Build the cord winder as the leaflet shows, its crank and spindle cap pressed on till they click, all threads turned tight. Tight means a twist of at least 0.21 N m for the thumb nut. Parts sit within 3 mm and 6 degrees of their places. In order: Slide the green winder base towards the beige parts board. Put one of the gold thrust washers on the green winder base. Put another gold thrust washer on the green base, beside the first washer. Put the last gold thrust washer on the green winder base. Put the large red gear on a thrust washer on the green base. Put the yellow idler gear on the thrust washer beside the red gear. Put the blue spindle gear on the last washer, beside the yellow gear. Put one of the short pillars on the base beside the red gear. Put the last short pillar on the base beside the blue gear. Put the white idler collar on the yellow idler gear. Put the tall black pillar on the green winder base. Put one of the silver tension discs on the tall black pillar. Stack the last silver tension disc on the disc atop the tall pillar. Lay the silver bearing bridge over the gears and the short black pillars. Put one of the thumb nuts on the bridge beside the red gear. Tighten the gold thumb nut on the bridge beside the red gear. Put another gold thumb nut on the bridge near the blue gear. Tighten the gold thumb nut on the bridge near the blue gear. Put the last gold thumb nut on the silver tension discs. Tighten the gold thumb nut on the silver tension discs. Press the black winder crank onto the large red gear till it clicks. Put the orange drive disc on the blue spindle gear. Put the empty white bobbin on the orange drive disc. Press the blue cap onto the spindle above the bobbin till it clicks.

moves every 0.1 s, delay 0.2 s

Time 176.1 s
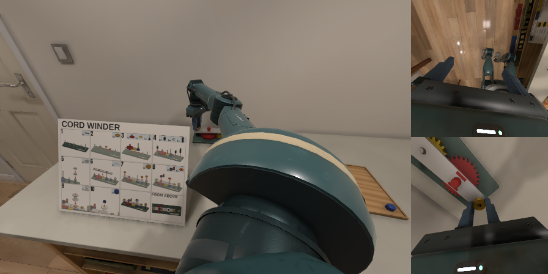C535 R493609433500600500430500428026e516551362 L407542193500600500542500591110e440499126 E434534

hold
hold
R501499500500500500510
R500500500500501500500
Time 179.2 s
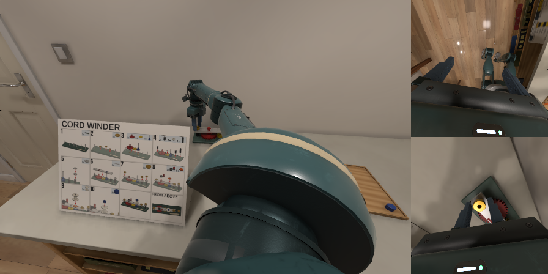C535 R493609433500600500531500595036e517551362 L407542193500600500542500591110e440499126 E434534

R500500500500447500500
R499500500500447501500
R501500500501447501500
R500500500501446501500
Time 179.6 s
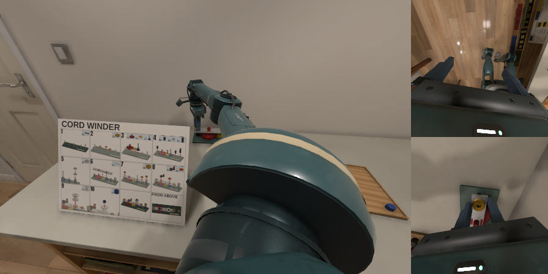C535 R493609433500600500453500588036e516551362 L407542193500600500542500591110e440499126 E434534

R500500500501447500500
R499500500501448500500
R501500500500451500480
R500500500500469500500
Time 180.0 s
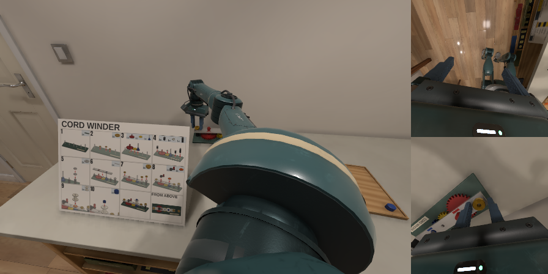C535 R493609433500600501403500525036e517551362 L407542193500600500542500591110e440499126 E434534

R499500500500491500500
R500500500500520500500
R500500500500543500500
R500500500499552500500
